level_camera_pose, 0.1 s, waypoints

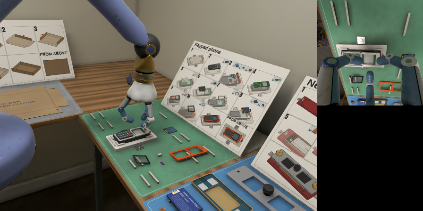R -34 419 721, -5 100 -1, 100 5 4, 36, tips 0 -27 133, 22 13 133, -22 13 133. Camera 1293, 3 44 90, 100 -7 0
R492605430495600499600505504036t500500500i500500500m500500500

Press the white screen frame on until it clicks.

R492608430498600500597502475036
